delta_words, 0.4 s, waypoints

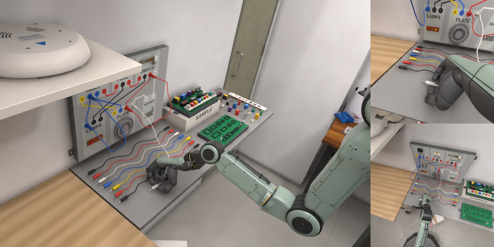R -6 792 737, -34 87 -35, -72 -1 69, 9, tips 23 36 129, 23 77 131, 8 52 89, -13 49 80. Base. Camera 790, 7 55 83, 99 -13 0

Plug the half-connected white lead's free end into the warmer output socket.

R right 3 down 1 near 2 tipaway 0 close 7t500504500i501493500m500500500r500499499 B500500500
